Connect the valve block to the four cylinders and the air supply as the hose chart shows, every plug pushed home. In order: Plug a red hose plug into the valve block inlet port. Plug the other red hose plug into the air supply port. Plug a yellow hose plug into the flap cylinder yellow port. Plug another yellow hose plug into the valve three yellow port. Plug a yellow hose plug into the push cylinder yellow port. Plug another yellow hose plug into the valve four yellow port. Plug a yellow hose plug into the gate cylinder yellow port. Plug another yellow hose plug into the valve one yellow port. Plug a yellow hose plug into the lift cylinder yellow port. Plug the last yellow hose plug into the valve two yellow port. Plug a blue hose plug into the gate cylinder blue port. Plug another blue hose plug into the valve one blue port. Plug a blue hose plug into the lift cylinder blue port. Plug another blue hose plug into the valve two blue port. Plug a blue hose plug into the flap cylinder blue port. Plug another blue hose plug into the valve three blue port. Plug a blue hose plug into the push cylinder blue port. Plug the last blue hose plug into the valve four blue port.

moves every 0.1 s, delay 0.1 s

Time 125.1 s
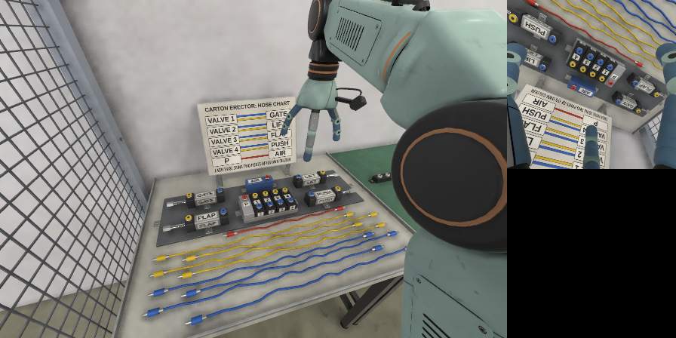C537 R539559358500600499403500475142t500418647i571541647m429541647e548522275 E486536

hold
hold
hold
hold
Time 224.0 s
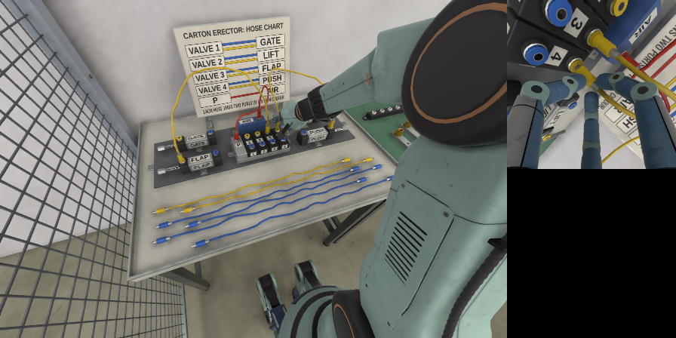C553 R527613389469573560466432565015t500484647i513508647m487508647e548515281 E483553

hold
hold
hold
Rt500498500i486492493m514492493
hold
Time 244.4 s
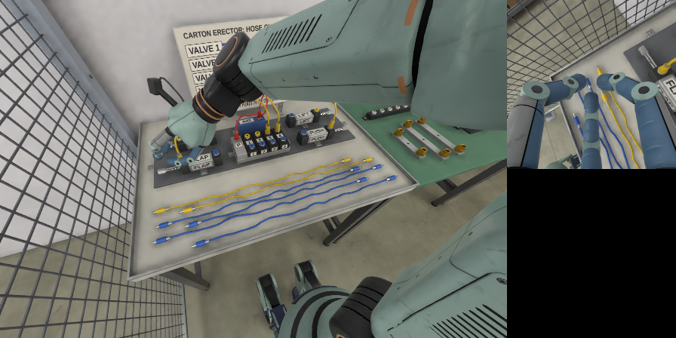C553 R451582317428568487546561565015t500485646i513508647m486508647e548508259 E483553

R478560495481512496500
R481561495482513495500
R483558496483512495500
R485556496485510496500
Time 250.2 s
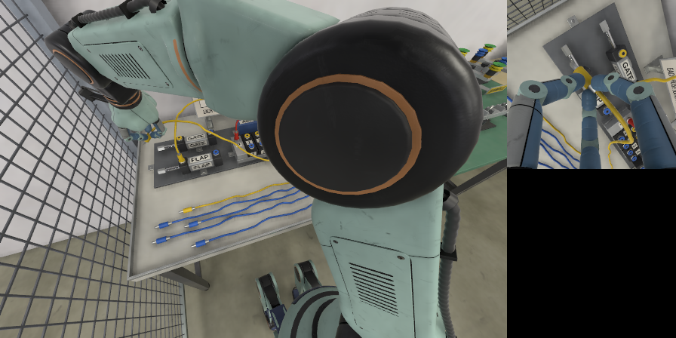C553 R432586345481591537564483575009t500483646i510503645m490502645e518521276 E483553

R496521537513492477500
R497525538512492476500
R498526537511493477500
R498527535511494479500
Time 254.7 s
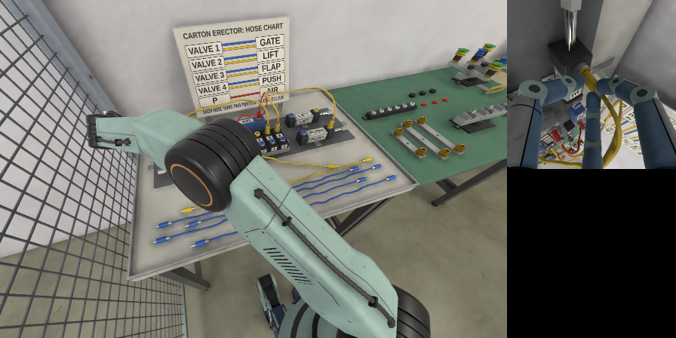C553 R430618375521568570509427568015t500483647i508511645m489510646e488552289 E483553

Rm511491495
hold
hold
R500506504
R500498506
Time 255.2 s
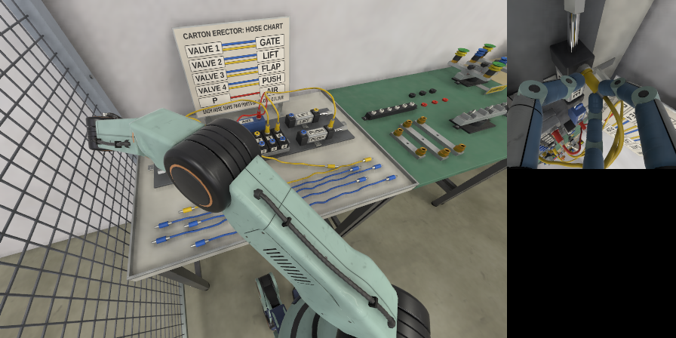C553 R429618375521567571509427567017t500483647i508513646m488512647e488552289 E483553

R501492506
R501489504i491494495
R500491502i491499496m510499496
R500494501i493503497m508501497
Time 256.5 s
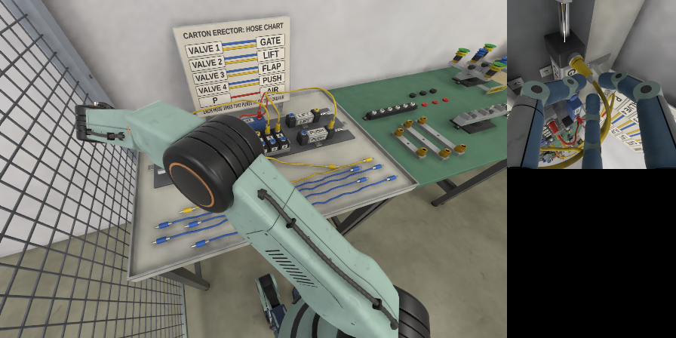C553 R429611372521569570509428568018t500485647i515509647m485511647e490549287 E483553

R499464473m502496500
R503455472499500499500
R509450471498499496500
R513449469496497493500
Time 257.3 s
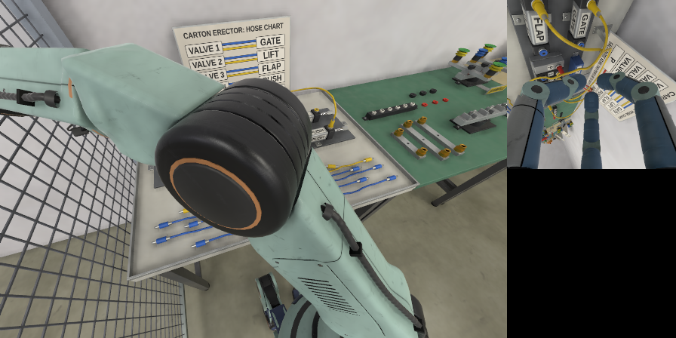C553 R436574346526571565493434575015t500485647i514508647m487508647e501529273 E483553

R534461467489492483500
R540466472488492484500
R547472480488492485500
R553478487488492485500
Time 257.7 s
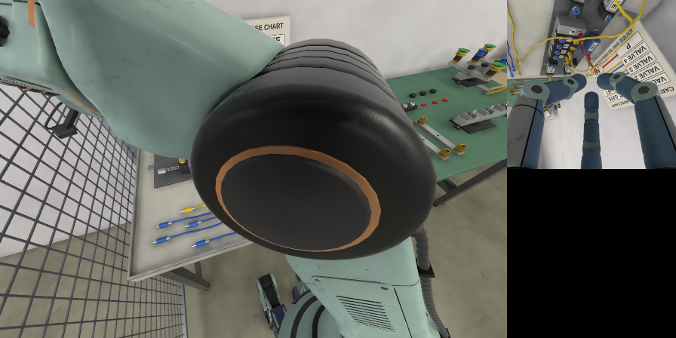C553 R451558331535574558468451581015t500485647i514508647m487508647e511521268 E483553

R559486495487492485500
R561493501486491485500
R562498508486491486500
R563502512486491486500
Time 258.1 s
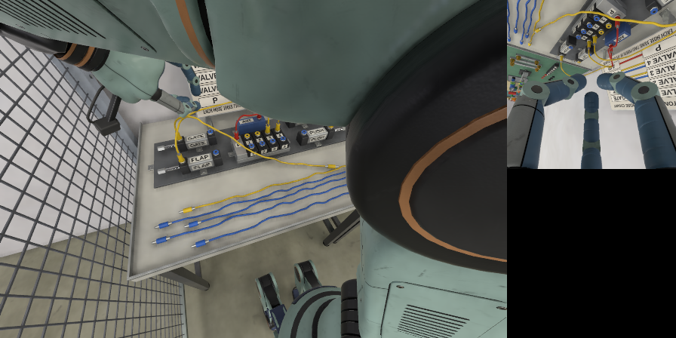C553 R475551328544575550449475582015t500485647i514508647m487508647e529513265 E483553

R562506515485491487500
R560510517485491488500
R560514519485491488500
R559517519485491488500
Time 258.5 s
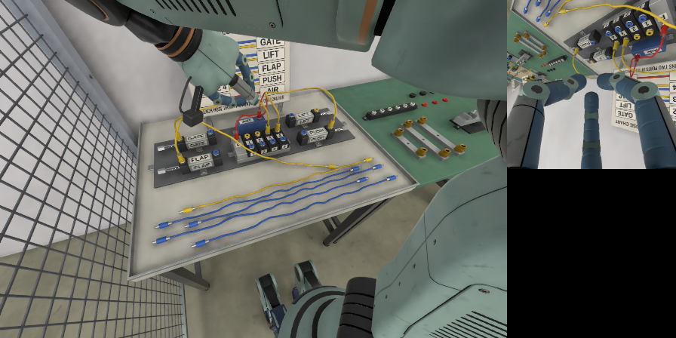C553 R502553334551576540436503576015t500485647i514508647m487508647e543509262 E483553

R557522519484491489500
R555526519484491489500
R553531518484490490500
R549536516483490490500
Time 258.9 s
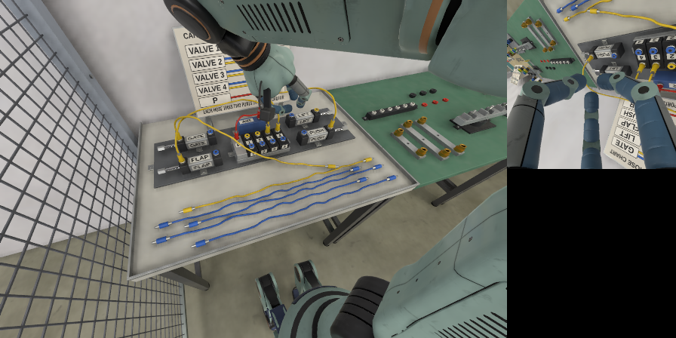C553 R527562342559575529429531563015t500485647i514508647m487508647e548508259 E483553

R545541515483491491500
R541547515483491492500
R535551513483491492500
R531556511482490493500
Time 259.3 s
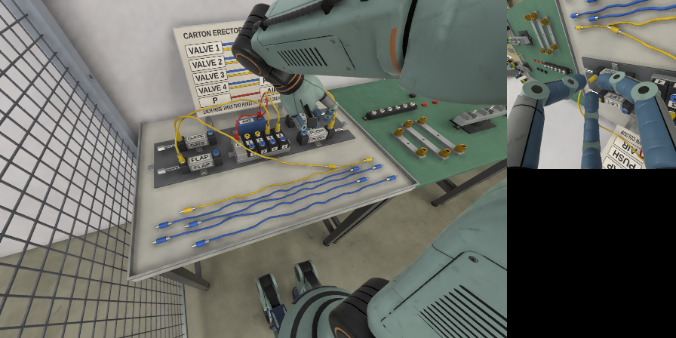C553 R547580348565574519427554542015t500485647i514508647m487508647e546509263 E483553

R526558509482491494500
R524560508482491494500
R522559508483491495500
R519555507486493496500
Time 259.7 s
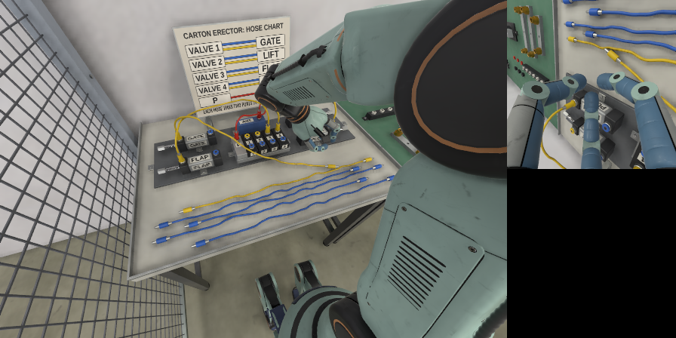C553 R559604352570571508429569515015t500485647i514508647m487508647e541514277 E483553

R517548504490495497500
R514539502494497498500
R511528501
R507518501
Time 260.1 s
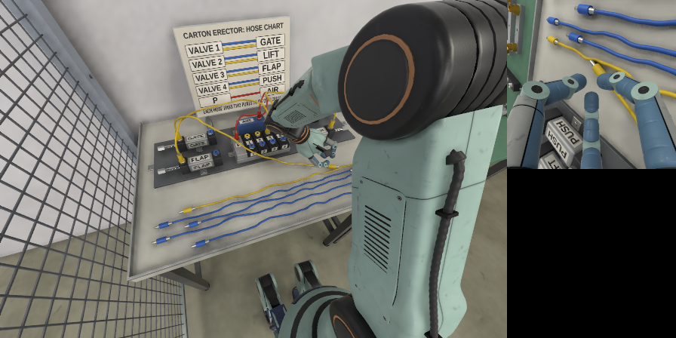C553 R567625353573568502432573498015t500485647i514508647m487508647e539522292 E483553

R503509500
hold
hold
R500500500
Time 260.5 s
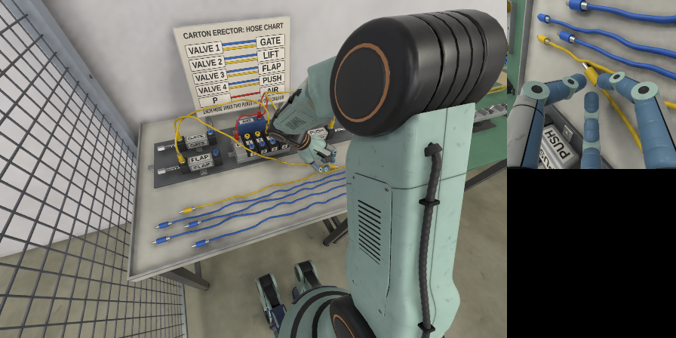C553 R569630354573568502432573498015t500485647i514508647m487508647e538524294 E483553

hold
R503501502500503500500
R505503504500506500500
R505504504500507500500
R504504504500506500500
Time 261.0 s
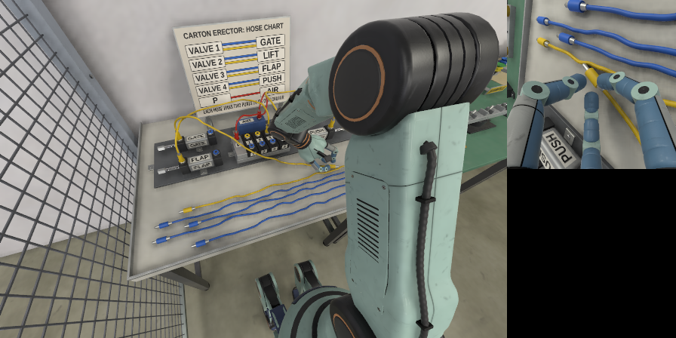C553 R570631354573568499432573501015t500485647i514508647m487508647e539525296 E483553

R503505503500504500500
R501506502
R500505503
R500502505
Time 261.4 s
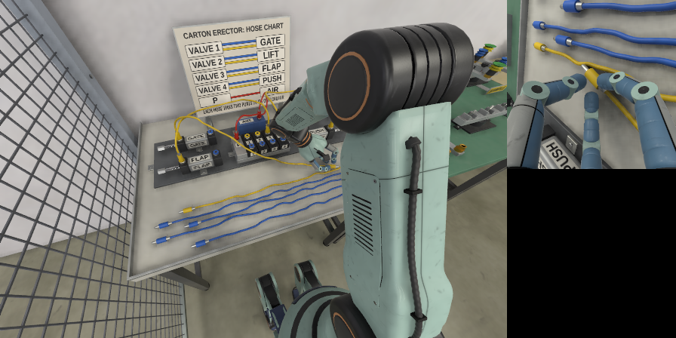C553 R571633355573568494432573505015t500485647i514508647m487508647e539528299 E483553

R501501507
R501501507
R501503505
R500504502
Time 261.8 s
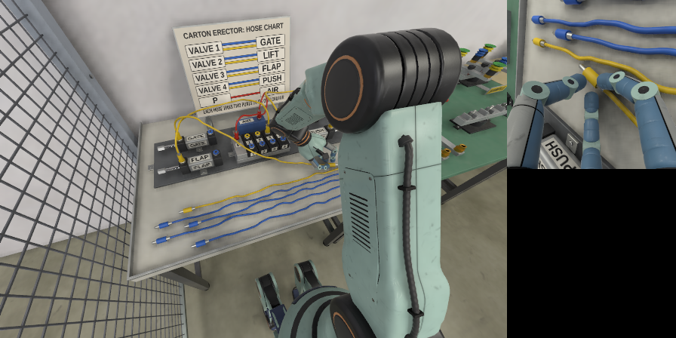C553 R571634358573568494432573505015t500485647i514508647m487508647e538529301 E483553

R501504499
R502503497
R501502498
hold
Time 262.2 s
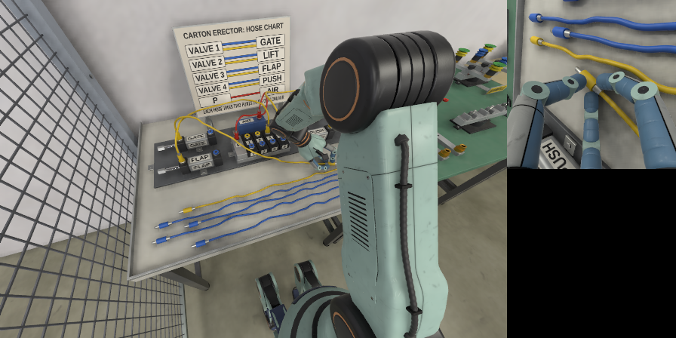C553 R572635358573568494432573505014t500485647i513507647m487507647e538530302 E483553

hold
hold
Rt500498500i484492492m516492492
hold
Ri487494493m513494493
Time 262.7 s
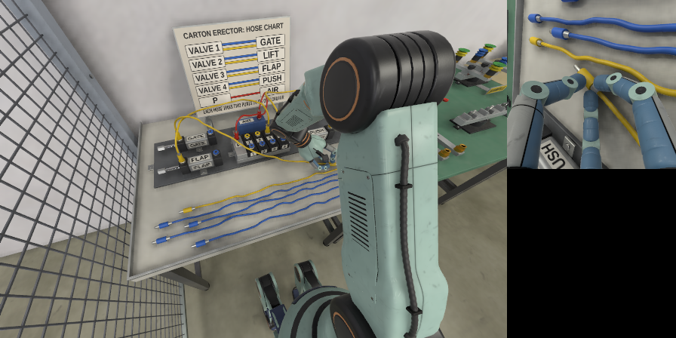C553 R572635358573568494432573505009t500484647i510503645m490504645e538530302 E483553

Ri489499495m511499495
Ri489501496
hold
hold
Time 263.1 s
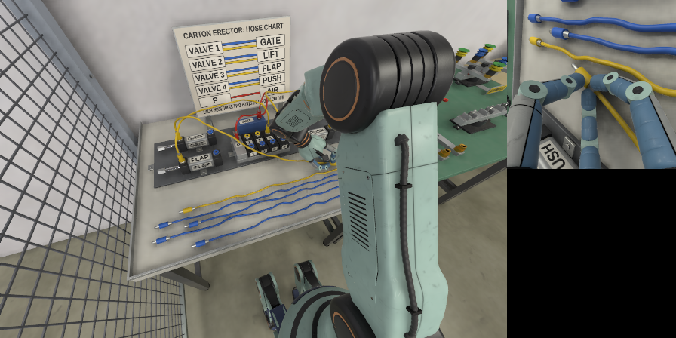C553 R572635358573568494432573505009t500483646i510502645m490502645e538530302 E483553

hold
hold
R500495500
R500490500
R499483500501501502500
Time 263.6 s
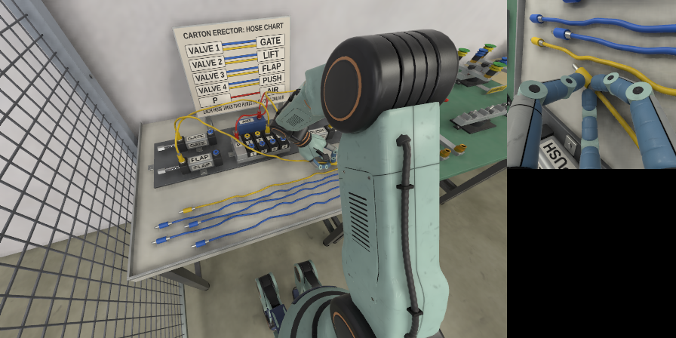C553 R572634358573568494432573505009t500483646i510502645m490502645e539530302 E483553

R496478501503502505500
R492473503507504510500
R488471504510507515500
R484470505512508519500
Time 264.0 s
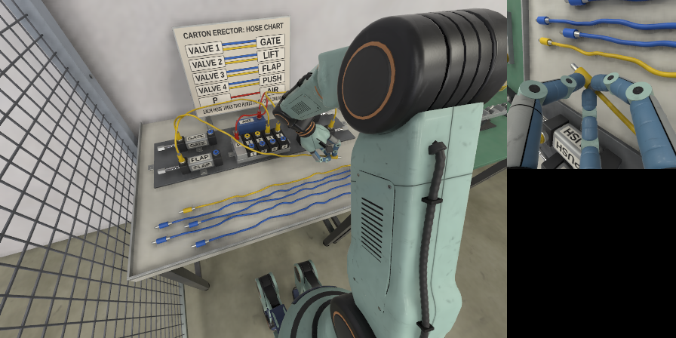C553 R569624359565576497425565513009t500483646i510502645m490502645e541524295 E483553

R482470505513508521500
R481469505513508522500
R479468505513508522500
R476472507512507523500
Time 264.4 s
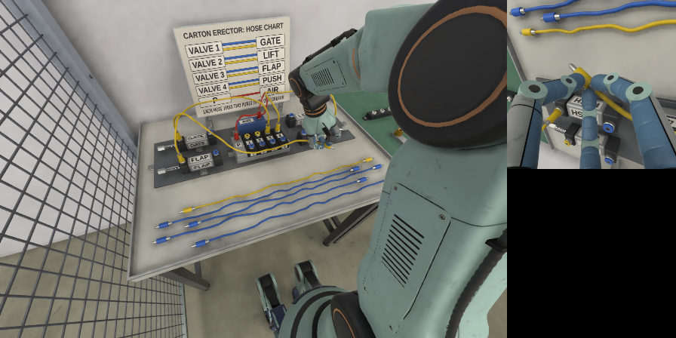C553 R560612361539592507412534533009t500483647i510502645m490502645e545516281 E483553

R471475509511506525500
R465483511510505525500
R458490512509504526500
R454496513508504526500
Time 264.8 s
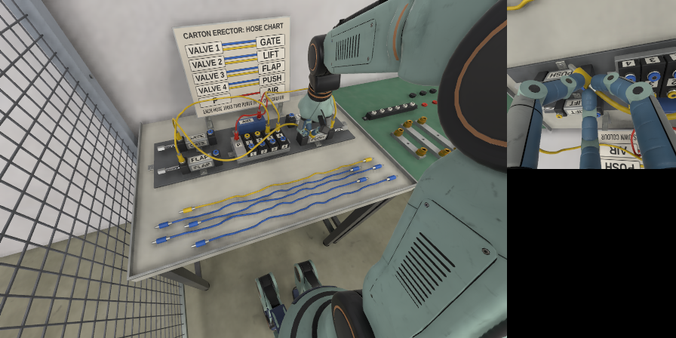C553 R545602366505598520410496544009t500483647i510502645m490502645e547511272 E483553

R451498515507504527500
R448499515507504527500
R446500516507505526500
R446501515505506525500
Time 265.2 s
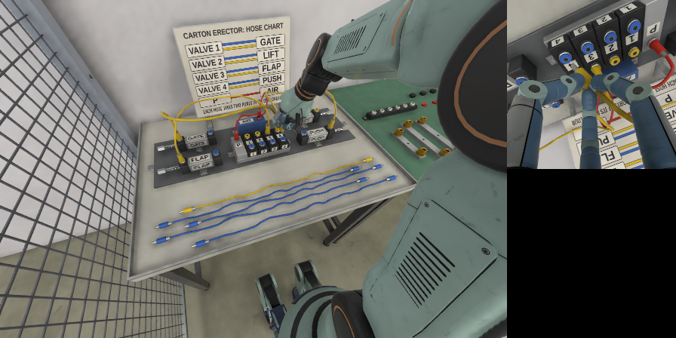C553 R522601372470590532423458547009t500483647i510502645m490502645e547511272 E483553

R448503515504506523500
R457508513504504518500
R467513511503503512500
R480515508501502507500
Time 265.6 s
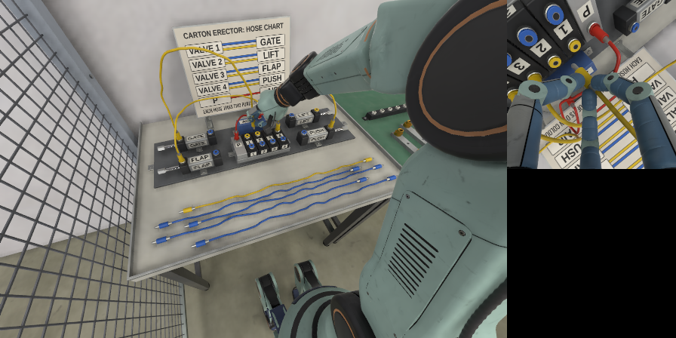C553 R501602379449576540442435550009t500483647i510502645m490502645e546513277 E483553

R489515504
R496509501
R499503500
hold
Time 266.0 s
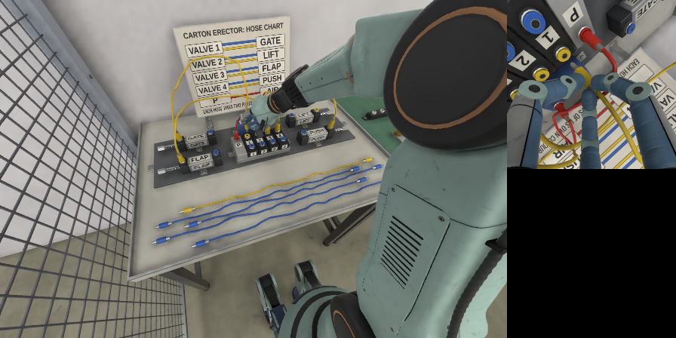C553 R497607381446574541446432550009t500483647i509503645m490502645e544516281 E483553

hold
hold
R500500500501500500500
hold
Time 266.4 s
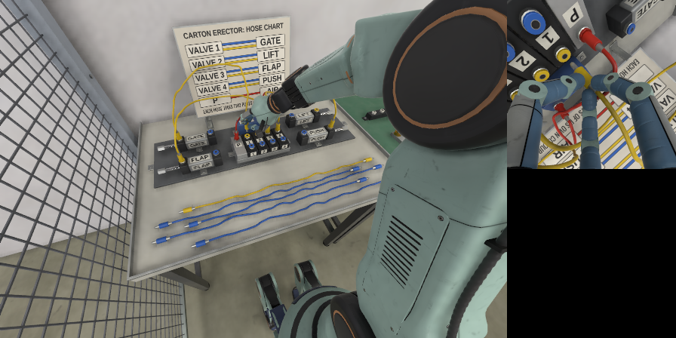C553 R497607381446573541446432550009t500483647i509503645m490502645e544516281 E483553

hold
R500500500
hold
hold
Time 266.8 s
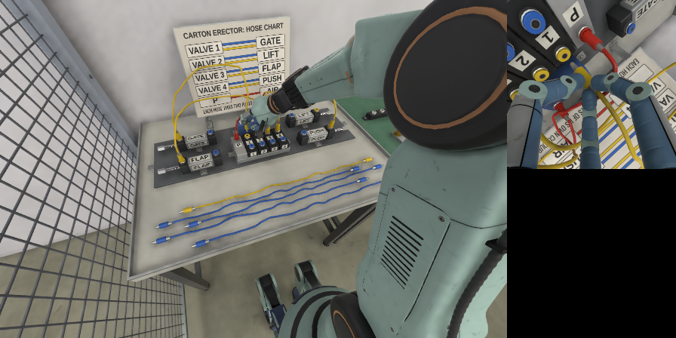C553 R497607381446573542446432549009t500483647i509503645m490502645e544516281 E483553

R500502499501499501500
R501504499504497501500
R501506499505497502500
R501506498505497502500
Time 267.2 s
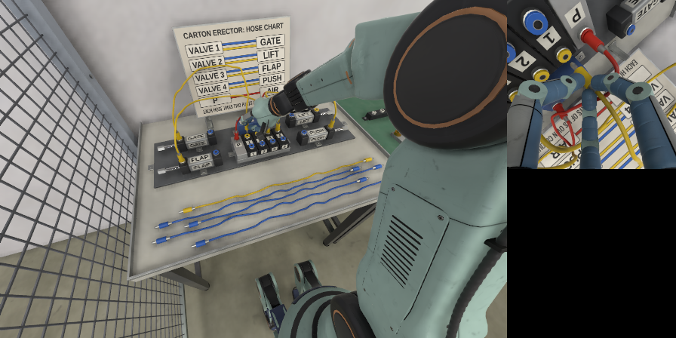C553 R497608381444571543445430545009t500483647i509503645m490502645e544516282 E483553

R501506498505497502500
R501506499505498501500
R501506500503499501500
R500506499
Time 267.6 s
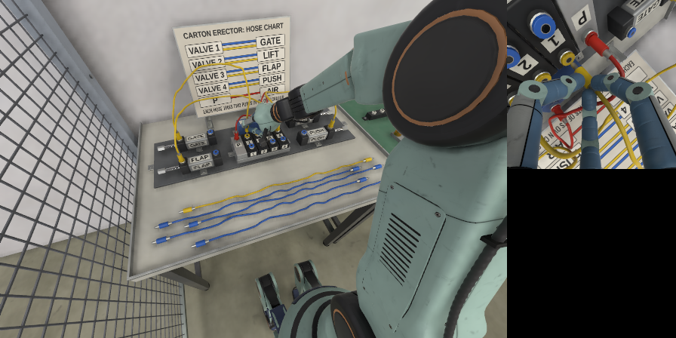C553 R497610380441566546446425539009t500483647i509503645m490502645e545516282 E483553

R500506500
R500505500
R501504500
R501505499
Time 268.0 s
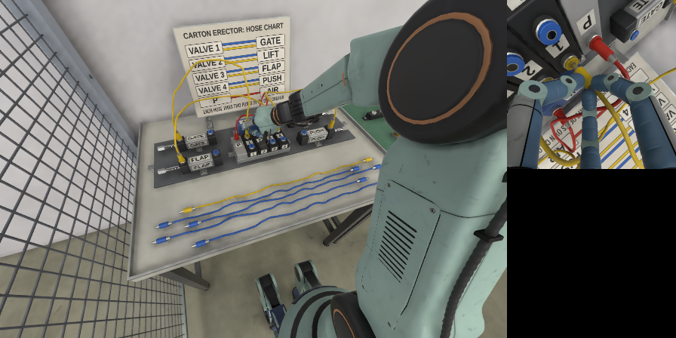C553 R498612380440566546446425538009t500483647i509503645m490503645e544517284 E483553

R501506499
R500507500
R500508500
R500506500
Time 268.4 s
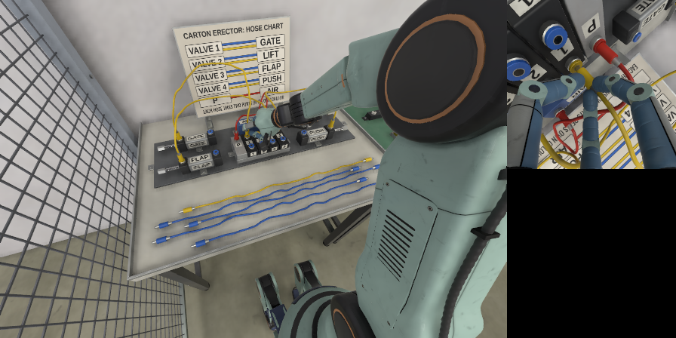C553 R498614380440566546446425538010t500483647i509505646m490504645e544517284 E483553

hold
hold
hold
hold
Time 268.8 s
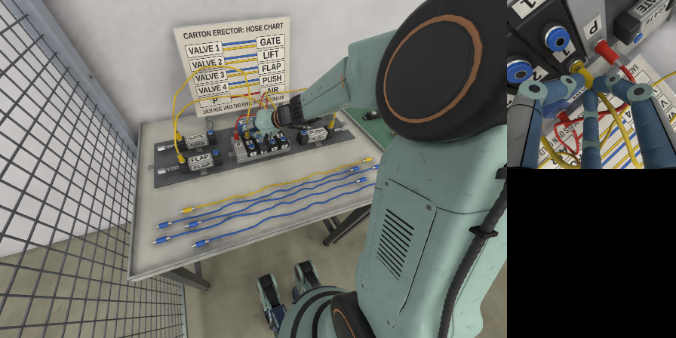C553 R498614380440566546446425538010t500483647i509505646m490505646e544517285 E483553

R500507500
R501511500
R501513499
R501515499
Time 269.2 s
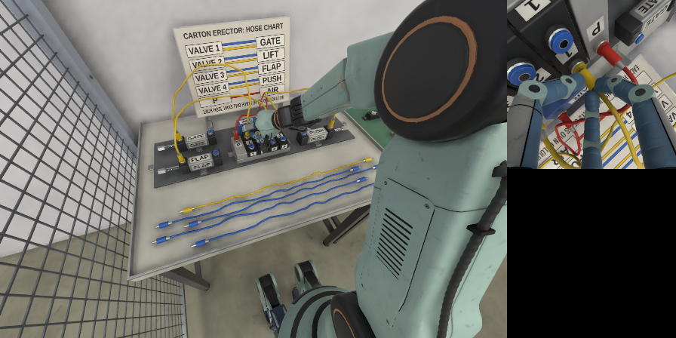C553 R498616380440565546447424538012t500483647i509509646m490508646e544518286 E483553

R501517499
R501516500
R501515500
Ri492490496
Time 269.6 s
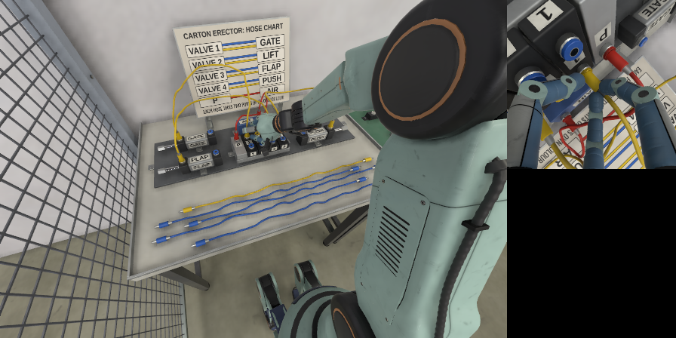C553 R499618379439564547447424537018t500483647i509515646m490513646e544518287 E483553

hold
R498512501498500498500
R498511501
R497505502
R495497503
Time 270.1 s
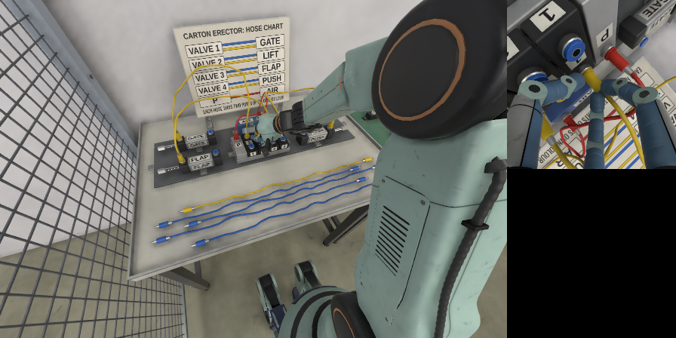C553 R499618379439565546447424537019t500483647i509515647m490514646e544518287 E483553

R495491504
R496488503
R498491501i492499497m510499496
Rm508503497
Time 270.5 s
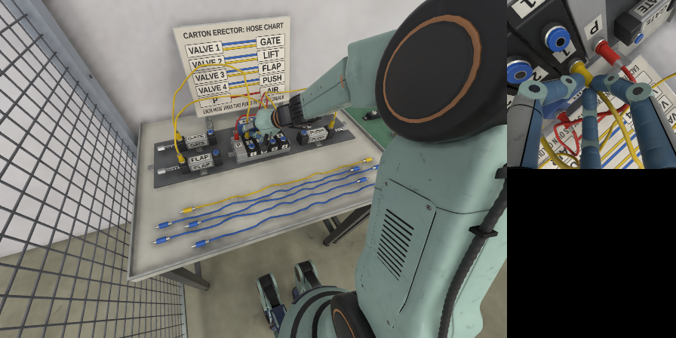C553 R498614380440566545446425538007t500483647i509503646m492502644e544517285 E483553

Ri494500498
Rm508502496
Rt500502500i506505501m494506502
R501498499i507506501m493507502
R504496497i507507501m492507503
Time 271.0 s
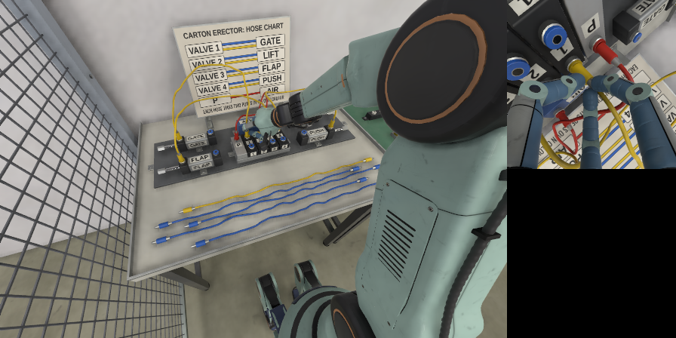C553 R498614380440566545446425538009t500484647i510505646m491504645e544517284 E483553

R508494494i503502501
R512491491i500500501m499500500
R517485487i499499500m501499500
R522478483m502498500
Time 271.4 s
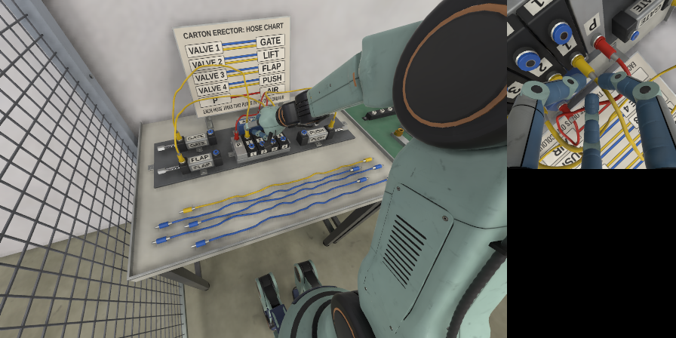C553 R502610377440566546446425538017t500485647i514509647m485509647e546515281 E483553

R527471479
R530464477500499499500
R533463478501499496500
R535467479501498492500
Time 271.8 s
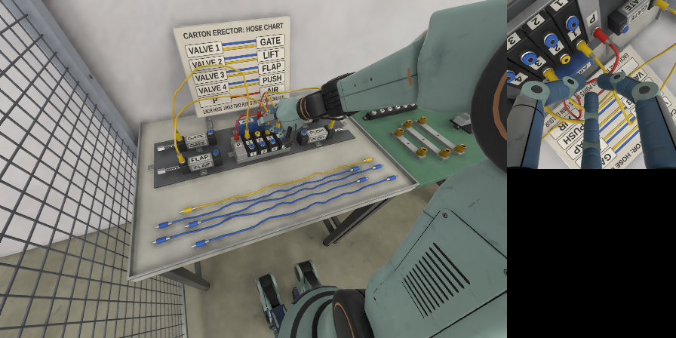C553 R514596368441566546445425537015t500485647i514508647m487508647e548510267 E483553

R538476482501497486500
R541486485502496481500
R544493487504495476500
R544497488504494474500
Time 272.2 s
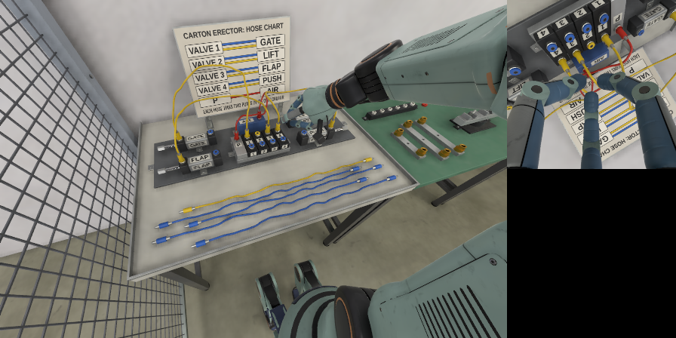C553 R532587360454576546428438532015t500485647i514508647m487507647e548507252 E483553

R545499489503494473500
R545502491501494473500
R545506493500493472500
R545510495498492472500
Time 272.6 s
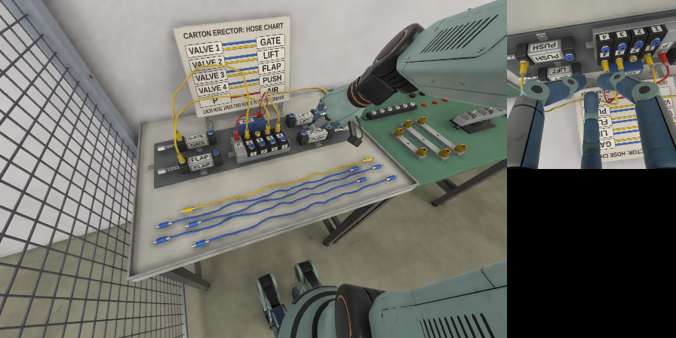C553 R552588355482587546407469521015t500485647i514508647m487507647e546506245 E483553

R543514498497492473500
R542518500496493473500
R541522503494493473500
R539526505492492474500
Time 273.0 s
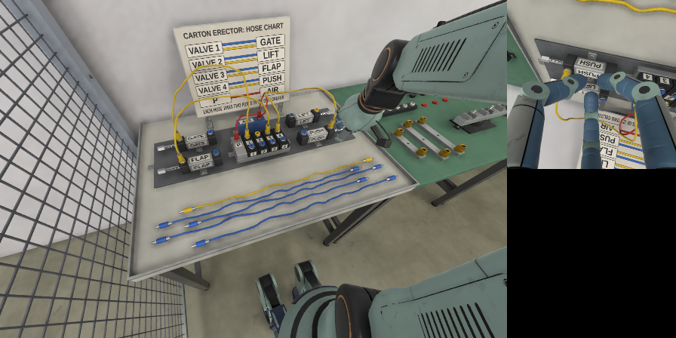C553 R571595354511590541401508510015t500485647i514508647m487507647e546507248 E483553

R537529507491492475500
R535530508490492475500
R534531510489493476500
R533532511488493476500
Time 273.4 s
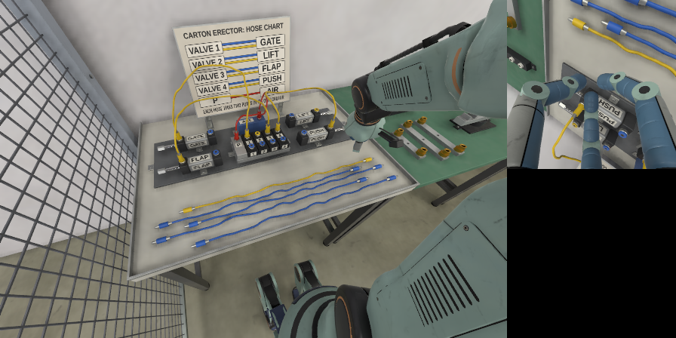C553 R588607356539586532410543494015t500485647i514508647m487507647e549508260 E483553

R531534510488494478500
R528534509490495481500
R522532507494496486500
R517530505496497492500
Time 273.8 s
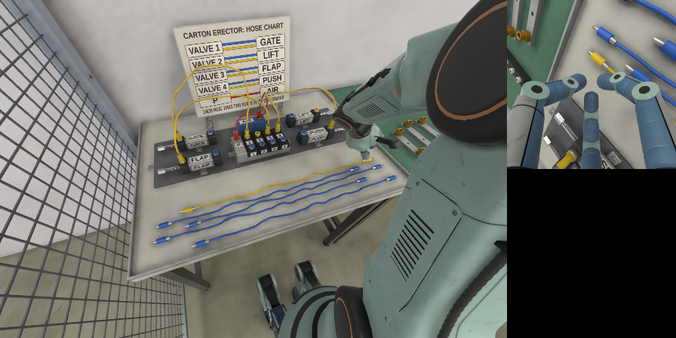C553 R602620360561576523427565479015t500485647i514508647m487507647e551514279 E483553

R511524503498499496500
R507519502
R503510501
hold
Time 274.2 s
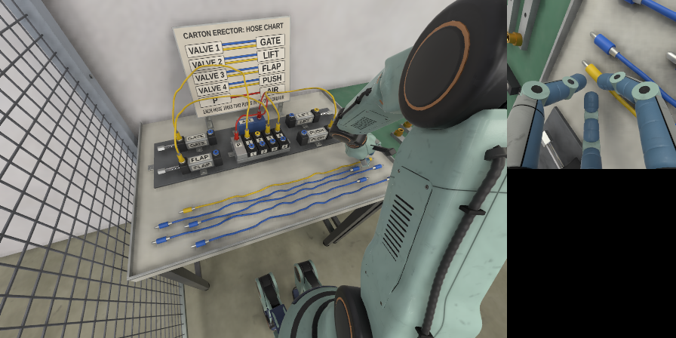C553 R606630361565573521431568476015t500485647i514508647m487507647e553519289 E483553

hold
R502503501501500498500
R505507502502501495500
R504508501502501495500
